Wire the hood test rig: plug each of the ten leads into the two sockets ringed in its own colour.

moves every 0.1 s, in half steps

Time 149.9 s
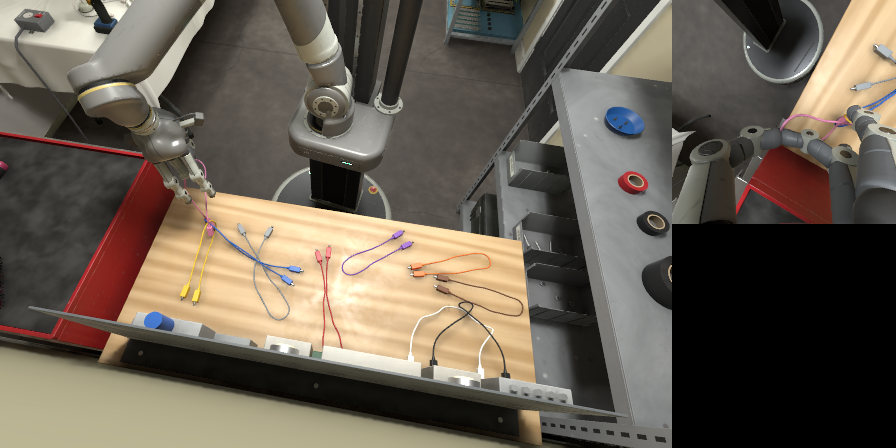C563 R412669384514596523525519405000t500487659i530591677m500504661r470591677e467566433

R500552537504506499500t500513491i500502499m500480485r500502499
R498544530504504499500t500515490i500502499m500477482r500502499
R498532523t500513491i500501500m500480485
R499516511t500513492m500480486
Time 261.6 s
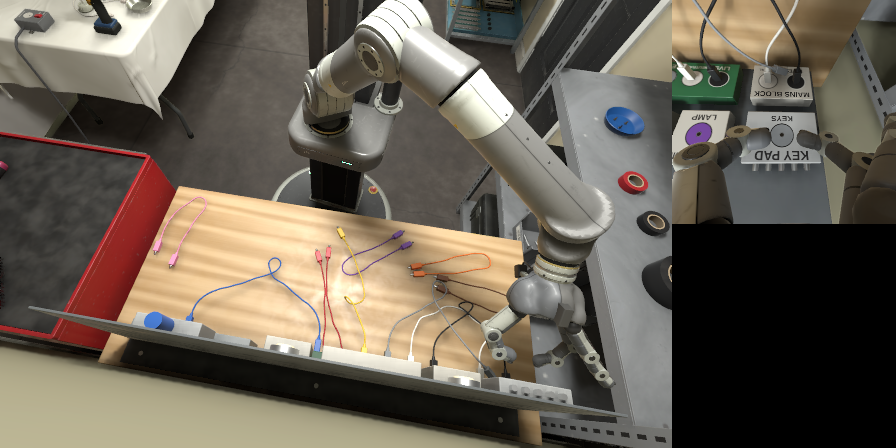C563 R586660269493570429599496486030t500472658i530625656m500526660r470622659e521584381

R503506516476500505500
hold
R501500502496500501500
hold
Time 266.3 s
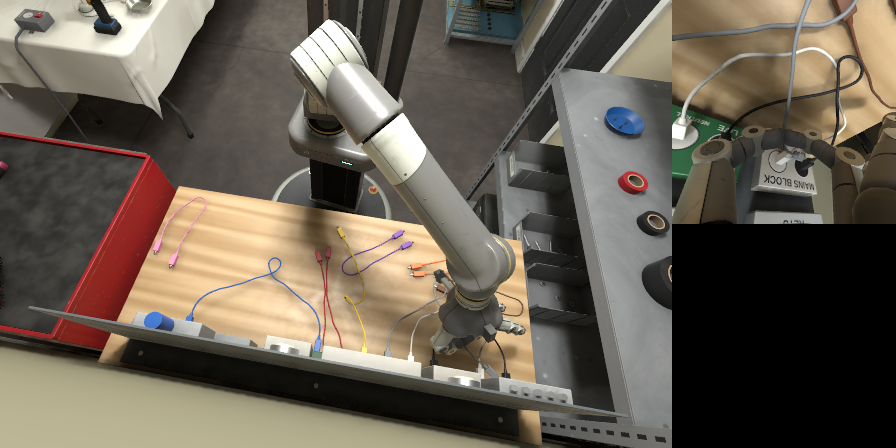C563 R571689280518593467592496539000t500489658i530623659m500506660r470622659e496588370

Rt500522484i500492506m500468473r500492506
Rt500520486i500492506m500469475r500492506
Ri500492506r500492506
Ri500492505r500492505
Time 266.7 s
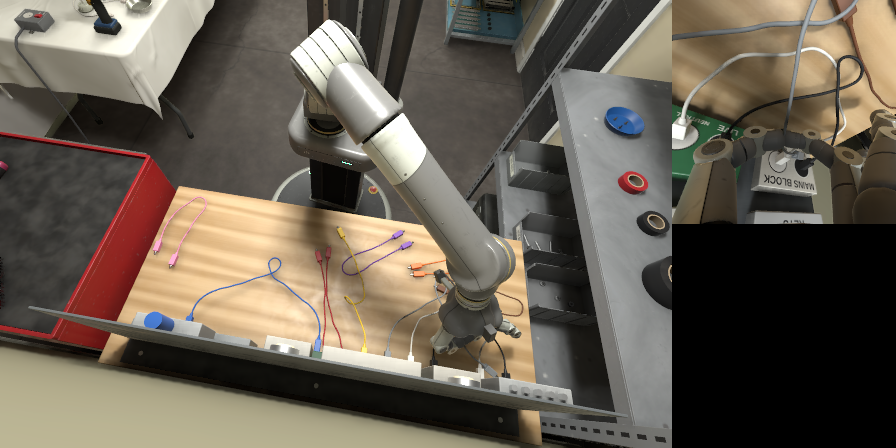C563 R571689280518593467592496539000t500491657i530613666m500506658r470613666e496588370

Ri500492505r500492505
Ri500492505r500492505
Ri500492505r500492505
Ri500492505r500492504
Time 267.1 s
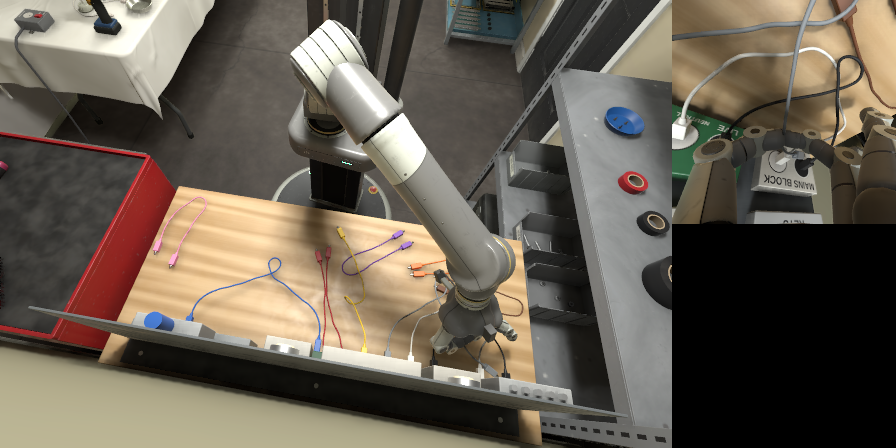C563 R571689280518593467592496539000t500490657i530604672m500506659r470604672e496588370

R499492502500502500500i500494503r500495502
R497482505500504500500
R496472509500504500500r500497501
R494466514500506500500i500498500r500496502
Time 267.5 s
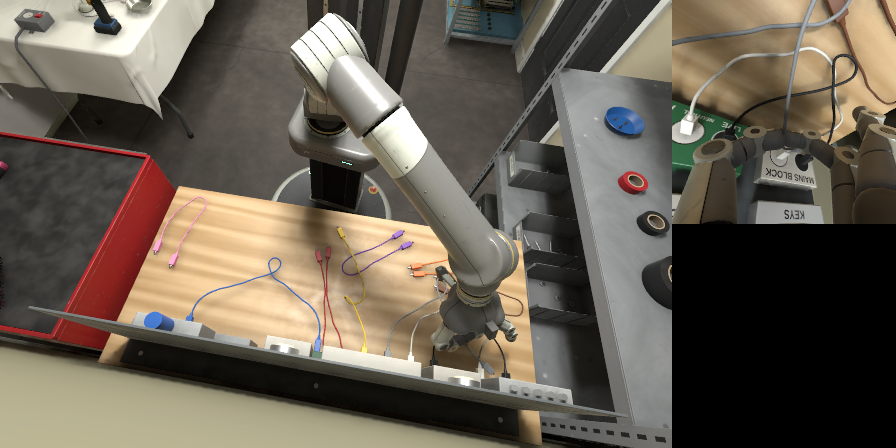C563 R570685281517593467593496537000t500490657i530598675m500506659r470598675e496586372

R492464517500508500500i500498501e492480523
R491466519500508500500i500497501
R489468520500508500500
R491468519500508500500
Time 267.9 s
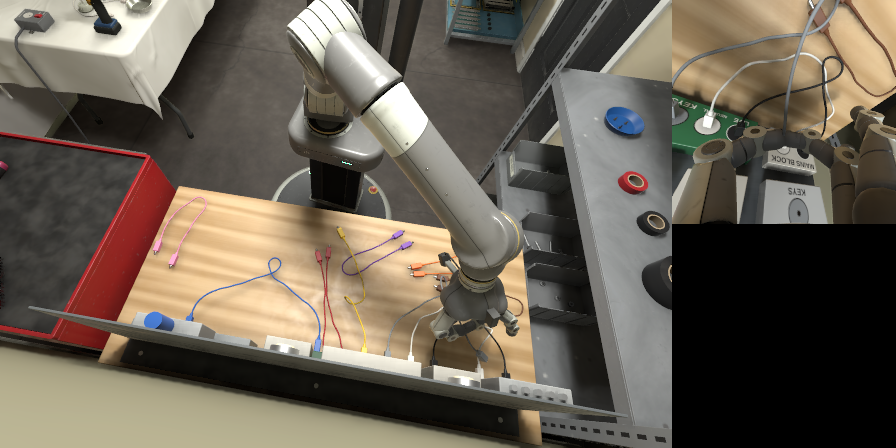C563 R568678285516592465595496531000t500490657i530595676m500506659r470595677e494582378

R492474517500506500500
R493482512502504499500
R496492507
R499498502501502502500
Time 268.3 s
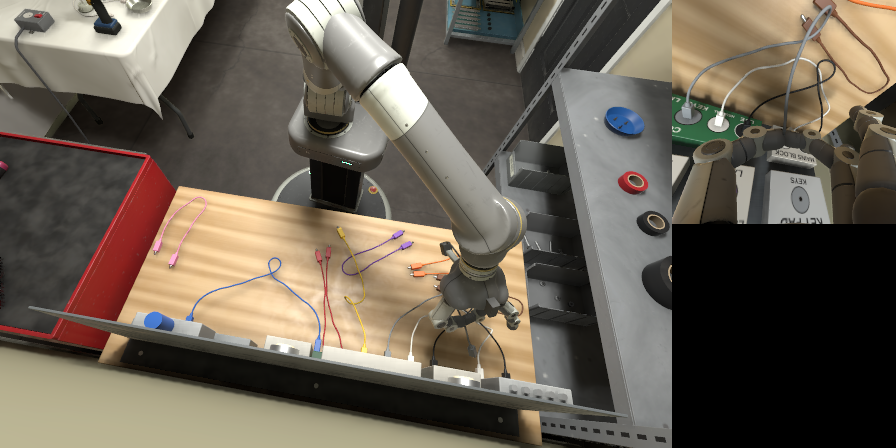C563 R567674288515593465596495528000t500490657i530594676m500506659r470594677e494579382

hold
R502498499500500500500
hold
hold
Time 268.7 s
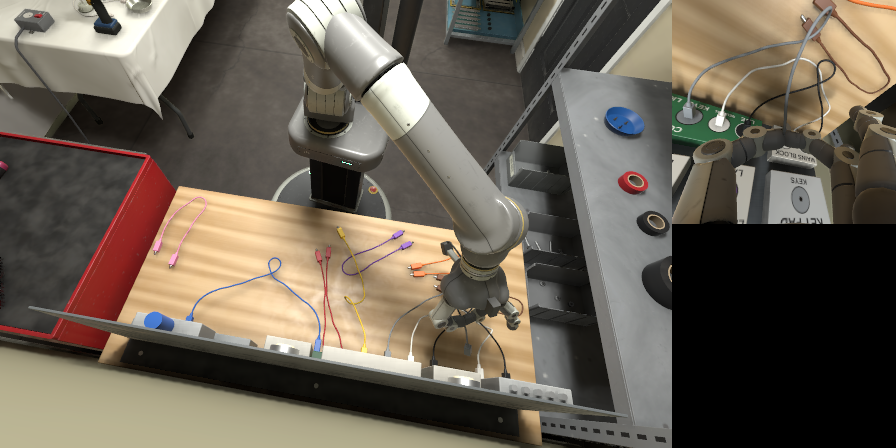C563 R567673288514593465596496527000t500490657i530594676m500506659r470594677e494579382

R500500500
hold
hold
R489498512500502500500
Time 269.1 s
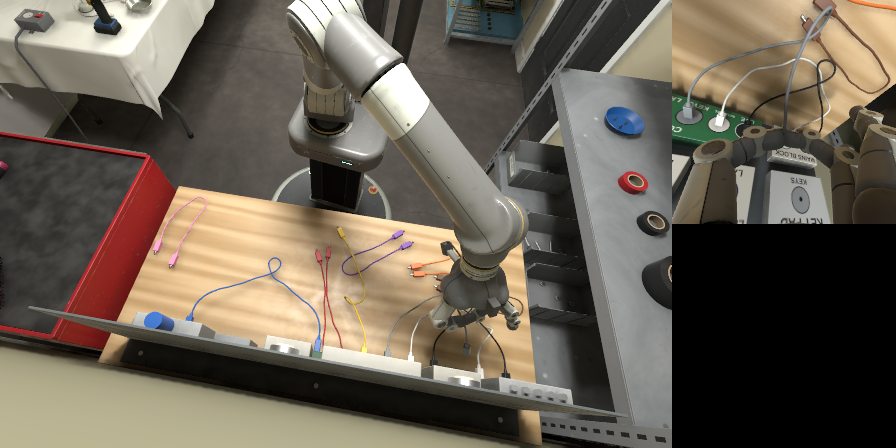C563 R567673288514593465596496527000t500490657i530594676m500506659r470594677e494579382

R478498523500506500500
R464496533500508500500
R455498540500510500500
R450500542500512500500
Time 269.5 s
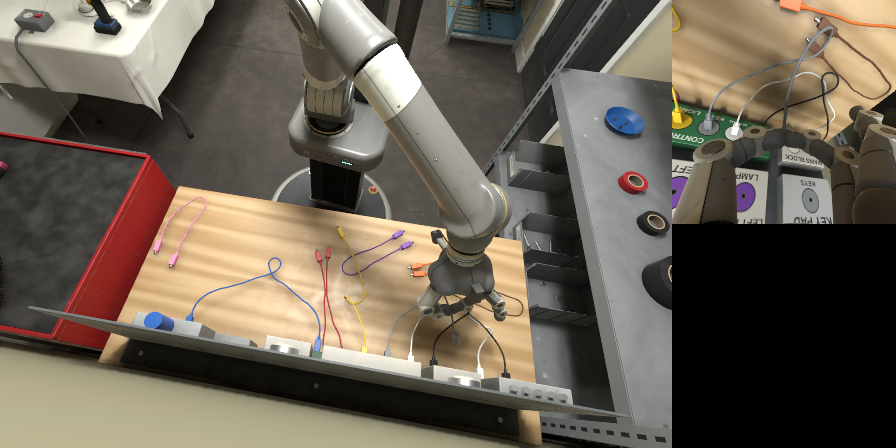C563 R560673294512592464598496522000t500490657i530594676m500506659r470594677e492574390

R449500540500514500500
R448504536502514499500
R447508532502514501500
R445514526501514502500
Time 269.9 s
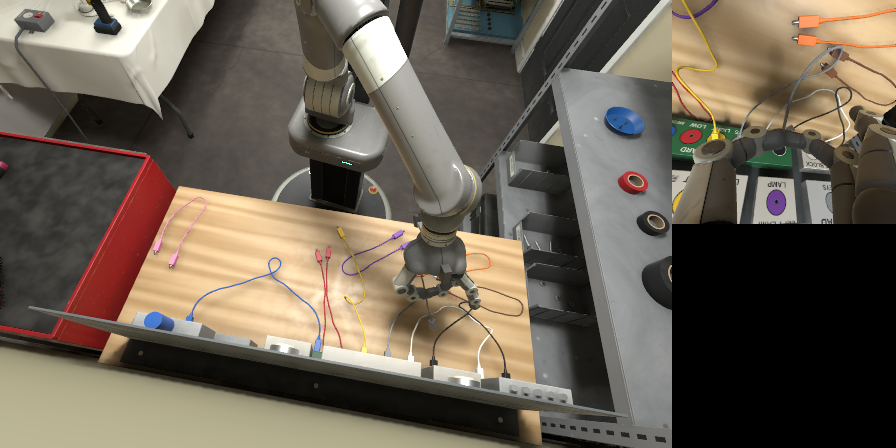C563 R548674302508593463599496511000t500490657i530594676m500506659r470594677e491568401

R446520522500514500500
R445526518500514500500
R449532519502514501500
R462542519500512500500
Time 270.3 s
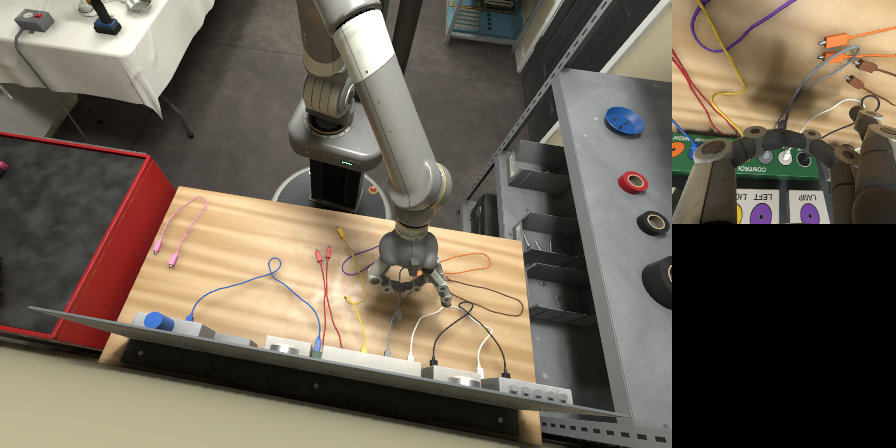C563 R536680307504593463600496500000t500490657i530594676m500506659r470594677e491566407

R475550522500512500500
R486554525500508500500
R496556528500506500500
R497554534
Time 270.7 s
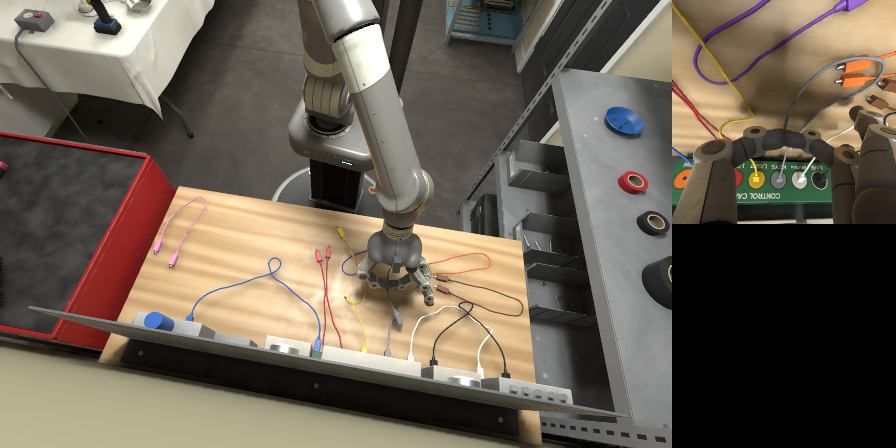C563 R533692312502593462600495493000t500490657i530594676m500506659r470594677e492567406

R498548536
R499540532
R500530523
R500522515
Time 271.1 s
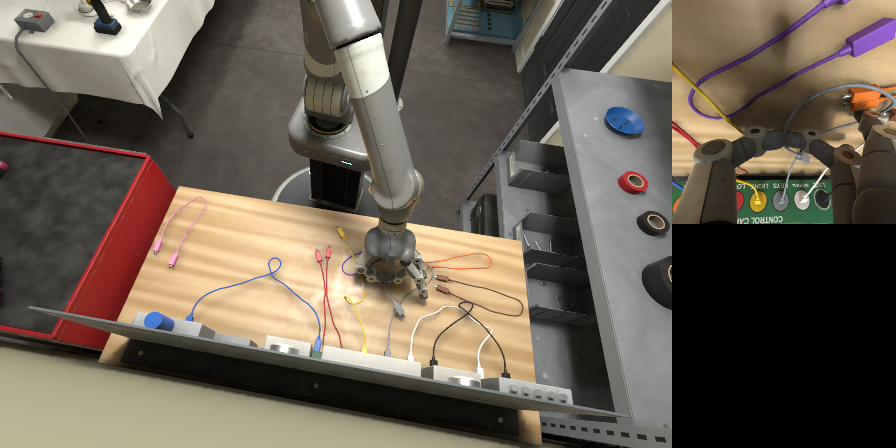C563 R532699318504592462599493492000t500490657i530600673m500506659r470594677e493567405

hold
hold
hold
hold
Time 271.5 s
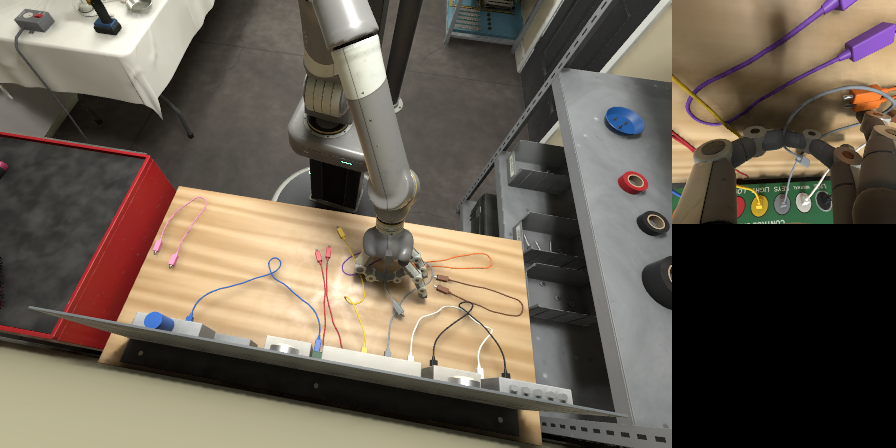C563 R532700319506592462599490492000t500490657i530601673m500506659r470594677e492567405

hold
R499498504501502512500
R499486502501508512500
R500472500499518511500
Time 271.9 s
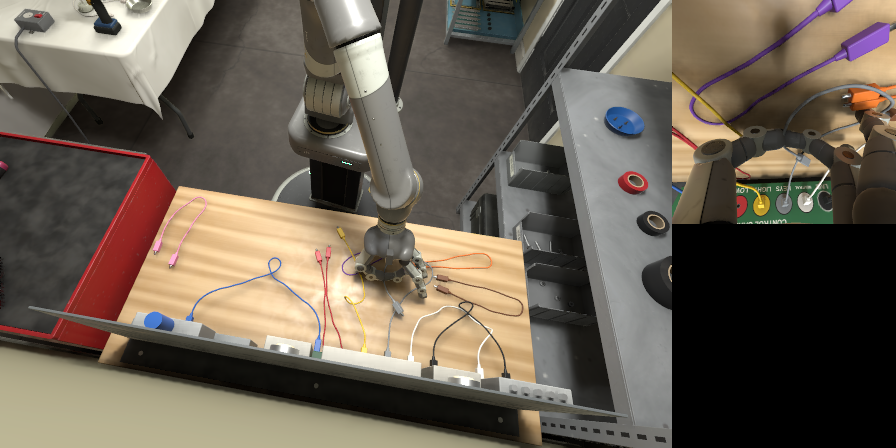C563 R532699319503593463599492489000t500490657i530599674m500506659r470594677e493567406

R498462499500530506500
R498466499499538504500
R497478497501540504500
R497490497501542502500
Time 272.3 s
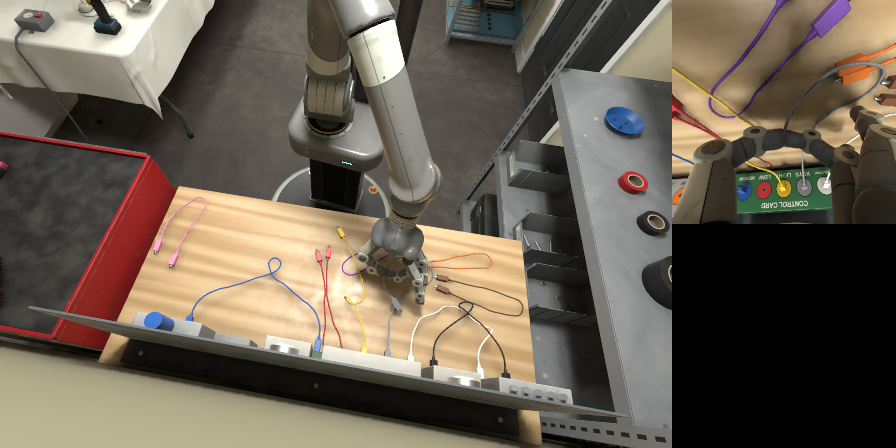C563 R532692319490593464593495463000t500490657i530595676m500506659r470594677e497566408

R496502499500542500500
R496516501500540500500
R498526501501538502500
R498528501501528502500
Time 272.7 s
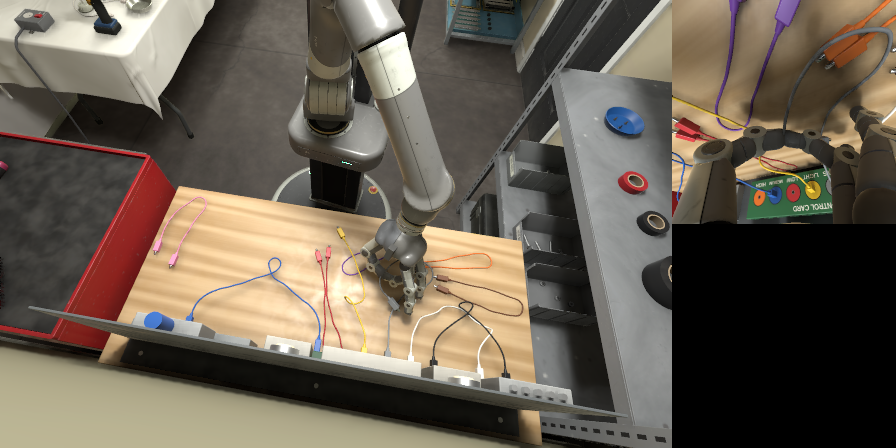C563 R530695319479593469577496436000t500490657i530595676m500506659r470594677e500568402

R499524502500514500500
R499514502500506500500
R499506502e496504493
Re494504493
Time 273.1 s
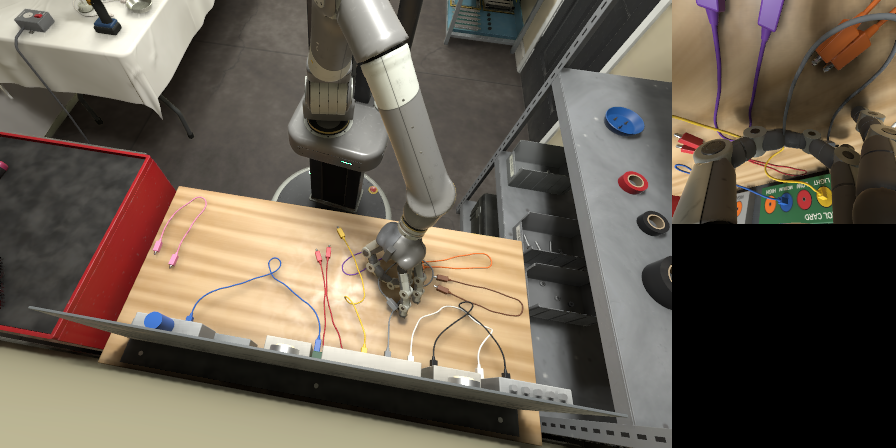C563 R530698319477593470572495430000t500490657i530596676m500506659r470594677e500569399

hold
hold
R500500500500500500500
hold
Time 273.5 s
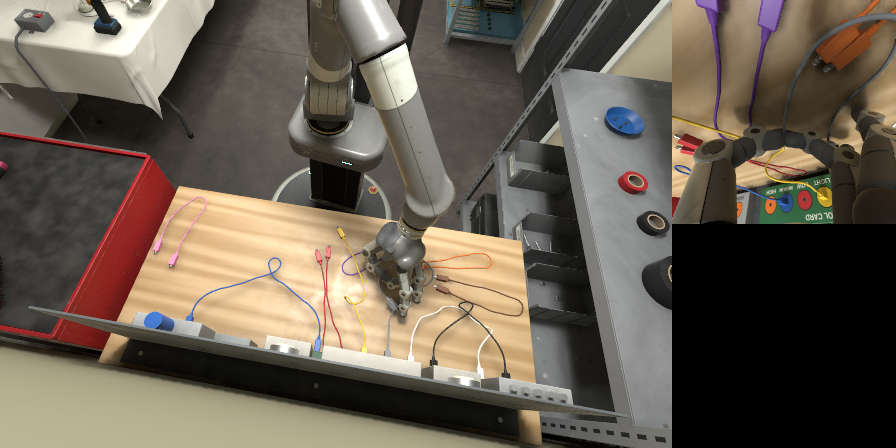C563 R530698319478593469571494430000t500490657i530596676m500506659r470594677e499569399

hold
hold
hold
Rt500513490i500504498m500476482r500506497
Rt500496497i500512494m500499495r500517491
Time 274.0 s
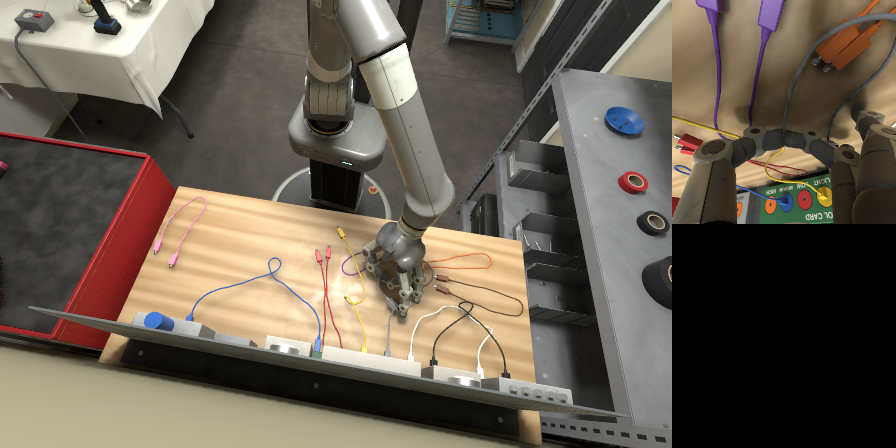C563 R530698319478593470572494430000t500490657i530596676m500506659r470595676e499569399

Rt500481501i500520488m500520501r500521488
Rt500477502i500518489m500525502r500520487
Rt500476503i500516489m500527502r500514489
Rt500487502i500511491m500513501r500511491
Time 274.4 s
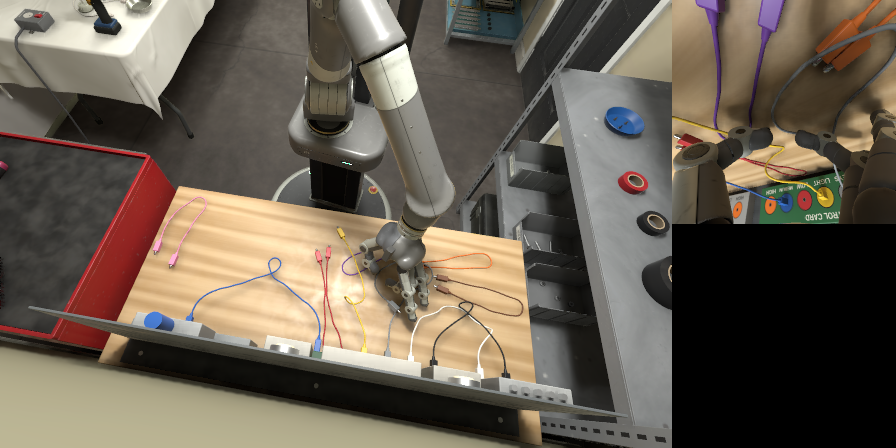C563 R530698319478593470572494430033t500471658i530616664m500527660r470618663e499570399

Rt500496500i500508493m500504500
Ri500505496m500499500
Rm500498500
Rt500501500
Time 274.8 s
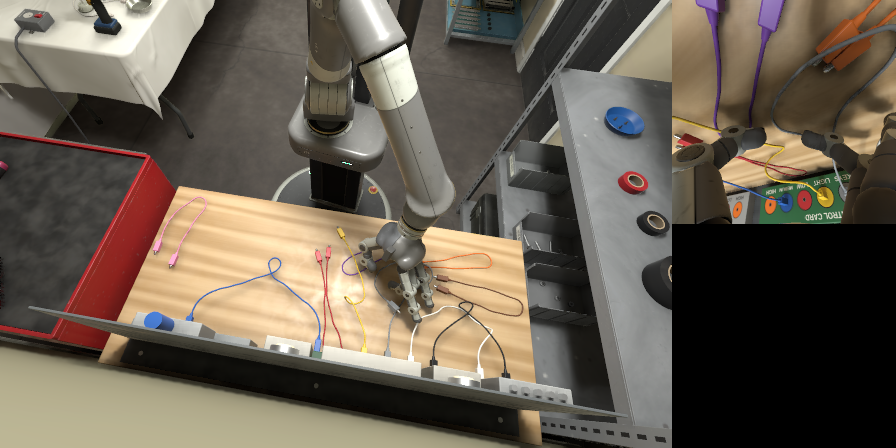C563 R530698319478593470572495430042t500466658i530625656m500531660r470625657e499570399

hold
hold
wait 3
R499476498501498502500t500505500m500494500
R499452496501492502500m500490500
